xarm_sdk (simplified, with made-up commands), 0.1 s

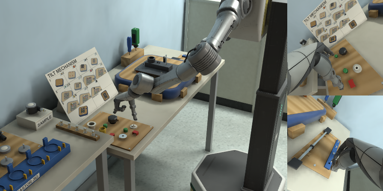R 427 -436 44, 0 0 -100, 100 1 0, 0, tips 18 43 122, 19 62 124, 7 47 73, -11 45 65. L 447 573 100, 0 0 -100, -100 -1 0, 72, tips 9 10 133, 17 -110 135, 7 -47 81, -10 -43 71. Base. Camera -458 1999 1116, 43 -77 -48, -87 -49 0
right.set_servo_cartesian([426.6, -435.8, 43.9, 179.9, 0.1, 90.4])
right.set_gripper_position(0)
right.move_thumb(18.4, 42.6, 122.0)
right.move_index(18.9, 61.5, 123.6)
right.move_middle(7.0, 47.0, 73.2)
right.move_ring(-10.7, 44.9, 64.6)
left.set_servo_cartesian([446.7, 573.4, 100.2, 179.9, 0.0, -89.7])
left.set_gripper_position(593)
left.move_thumb(8.7, 10.2, 133.0)
left.move_index(16.8, -110.0, 135.0)
left.move_middle(6.9, -46.6, 80.7)
left.move_ring(-10.3, -43.1, 71.3)
base.move(0.0, 0.0, 0.0)

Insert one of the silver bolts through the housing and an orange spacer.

right.set_servo_cartesian([427.4, -435.4, 49.4, 179.9, 0.1, 90.4])
right.set_gripper_position(5)
right.move_thumb(18.3, 44.6, 121.2)
right.move_index(19.4, 59.6, 122.3)
right.move_middle(7.0, 47.1, 73.5)
right.move_ring(-10.7, 44.9, 64.7)
left.set_gripper_position(557)
left.move_thumb(9.7, 5.2, 134.0)
left.move_index(16.8, -107.0, 136.1)
left.move_middle(7.1, -46.5, 80.8)
left.move_ring(-10.3, -43.1, 71.1)
base.move(0.0, -0.2, 0.0)
